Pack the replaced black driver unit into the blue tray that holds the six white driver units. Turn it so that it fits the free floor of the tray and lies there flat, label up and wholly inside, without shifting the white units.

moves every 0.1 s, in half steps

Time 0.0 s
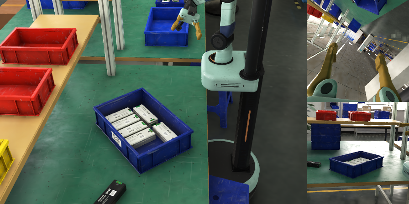C535 R524664615484519403593537492100e572634644

R500500500500500500460
R498502498500496504460
R495506493499492512460
R491510489498488520500
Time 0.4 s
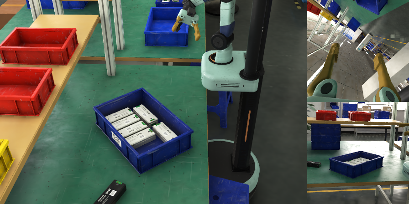C535 R524665614487517402591542495081e570633646

R489514487497484526460
R488518484497480530477
R488518483496480532500
R488518483496480532500
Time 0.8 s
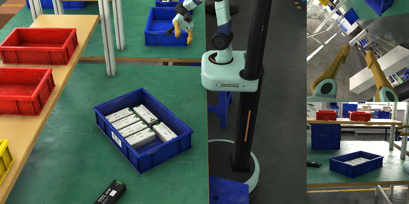C535 R521669610498512401579560506045e562634650

R488520483496480532500
R488520483496480532500
R488520481496480532500
R490518481498480532500
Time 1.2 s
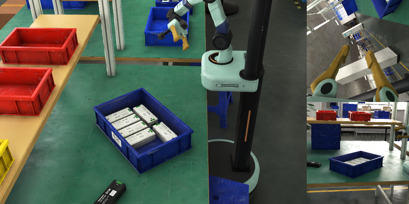C535 R519673606511510401562577515045e553636652

R490520481498480532500
R490520481496480532500
R488520481496478532500
R488520481496480534500
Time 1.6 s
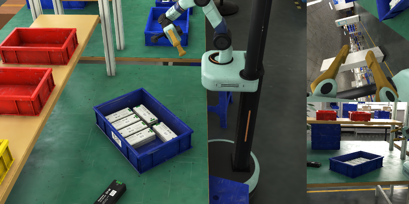C535 R517677602524512404539590521045e544639652

R490520481496480534500
R492520481496480532500
R490520481496480532500
R490520481496480532500
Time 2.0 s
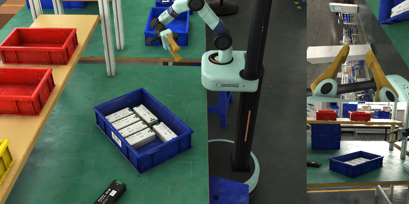C535 R515681598535516408513597522045e537643650

R490522481496480532500
R490522481496480532500
R490520479496480534500
R492520479496480534500
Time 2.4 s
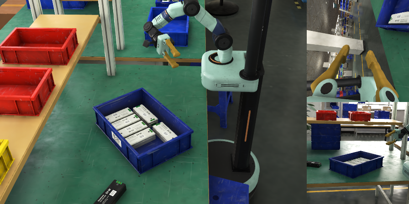C535 R513686593545523414487597519045e532648646

R492522479496480532500
R490522479496480532500
R490520479496480532500
R492520479496480532500
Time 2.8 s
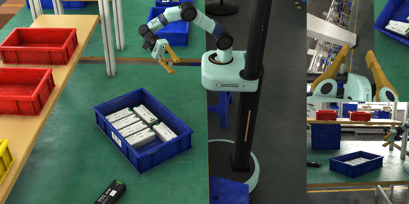C535 R511690589552532420463592513045e528652642

R492522479496480532500
R490522479496480534500
R490522479494480534500
R492522479494478532500
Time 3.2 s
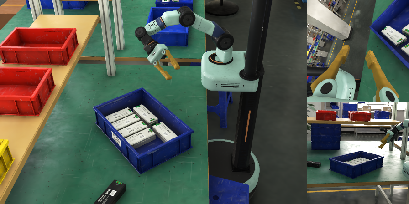C535 R509695584555542428441580502045e525656638

R492520479496478532500
R490520479496480532500
R491522477496480532500
R493522477496480534500
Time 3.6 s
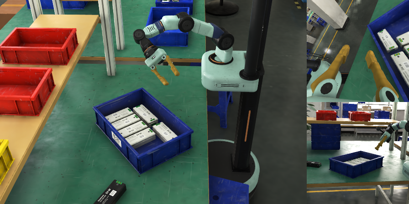C535 R507699580555553435425565489045e523660633

R493522477496480534500
R493520477494480532500
R491520477494480532500
R491522477496480534500
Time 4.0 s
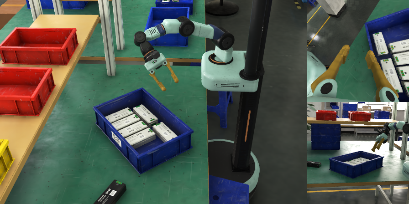C535 R506704575550563441414545475045e523663629

R493522477496480534500
R493522475496478532500
R493520475496478532500
R493520475496480532500
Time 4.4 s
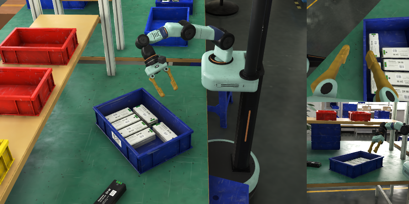C535 R504709569544573447412524460045e524665625

R493520477494480532500
R492524479495480530500
R492530479497482528500
R496540483497488522500
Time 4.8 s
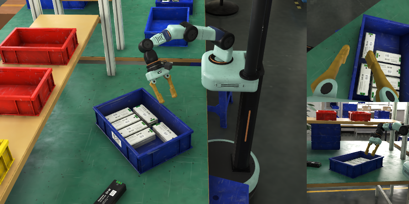C535 R503714565535580450415505447045e525666621

R497550490498492514500
R498540496499496508500
R498520500
hold
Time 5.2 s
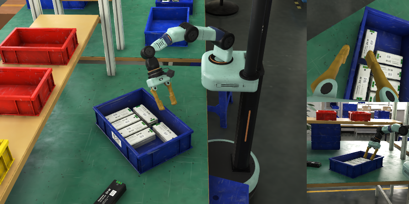C535 R503721564532581451417500445045e526666620

hold
hold
R498518500
R498536500500502500500
R498544500
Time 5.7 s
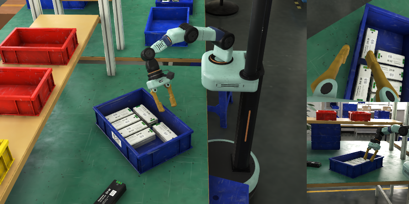C535 R503725564532581451416500446045e526667620

R498542500
R498536500
R500528502
R500516502
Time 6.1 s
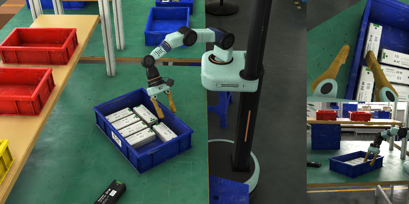C535 R502732564532581450416500446045e525670619

hold
hold
hold
R500500500500500500460
R500500500500500500460
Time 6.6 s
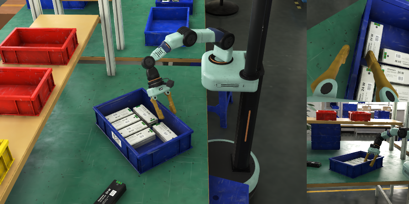C535 R502733564532581451416500446045e524670619

R500500500500500500460
hold
R502500500500500500472
R500498500
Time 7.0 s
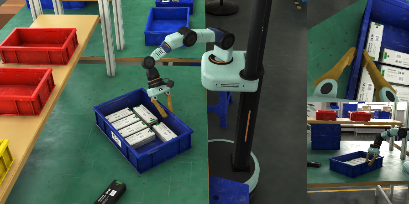C535 R502733564532581451416500446010e525670619

R498498500500504500500
R492498499500508500500
R486498496500516500500
R479498494500524500500
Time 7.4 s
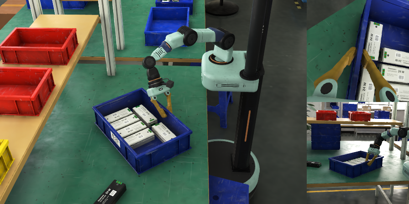C535 R502733563530581449414500449010e525670619

R474498495500530500500
R472498497502532498500
R472498499502534498500
R472498499502534498500
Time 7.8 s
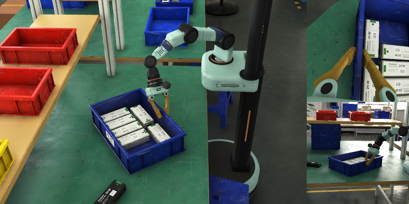C535 R497733562519580444406499467012e525667620

R472498501502536498500
R472498501502536498500
R466498502502536498500
R458498501502536498500
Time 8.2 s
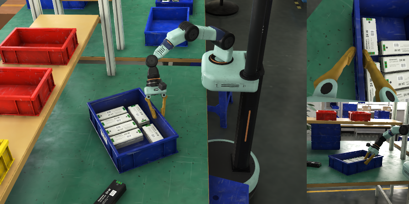C535 R491733561508580441401499486014e526665621

R449498502502536498500
R445498506502536498500
R441498507502538498500
R441498509502538498500
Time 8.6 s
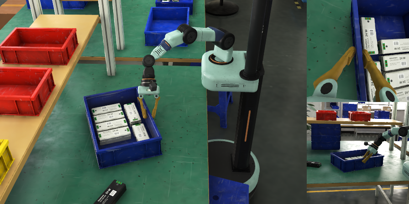C535 R481733561496581441400500506015e525668621

R442498513502538498500
R442498515502536500500
R443498520500536500500
R445498520500536498500
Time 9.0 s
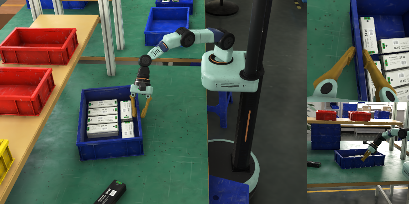C535 R470733563484580443403499525015e523672621

R449498520502534498500
R455498521500530498500
R463498522500526498500
R470498519500524498500
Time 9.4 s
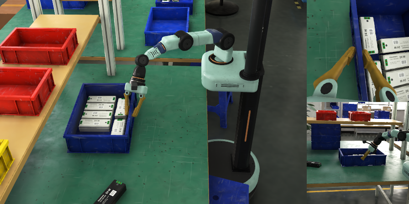C535 R462733566476581446408499540015e521676622

R478498516500520498500
hold
hold
hold
R495498507500516498500
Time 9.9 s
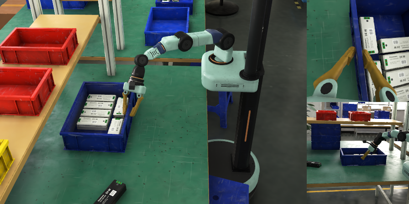C535 R461733567474581447410499543015e521677622

R493498507500524498500
R489498509500534498500
R489498509500540498500
R487498509500540498500
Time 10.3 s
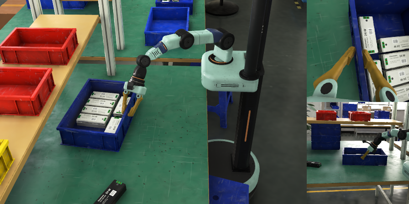C535 R459733568466581452418500557016e522673621

R483498506500536500500
R483500508500532500500
R485500508500530500500
R487500507498526500500
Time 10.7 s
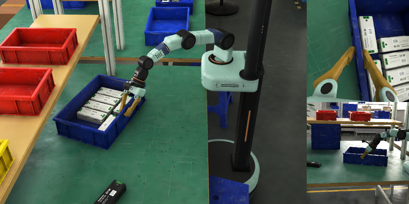C535 R456733569457581460431499572016e523674619

R489498507498524500500
R491498505
hold
R500498502498508500500
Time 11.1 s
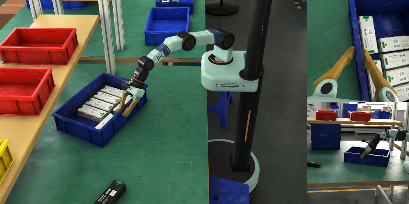C535 R454733570454581463436499577016e523675618

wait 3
R500498502498508500540
R500498502498508500540
R500498502498508500540
R500498502498508500540
R500498502498508500540
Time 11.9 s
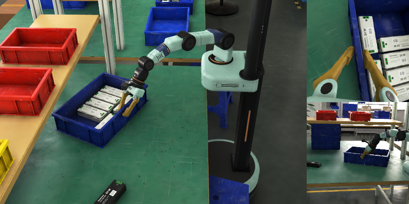C535 R454733570454581463437500578030e524675618

R500500500500504500540
R498502500500502500540
R498500500500502500540
R500498502500502500540
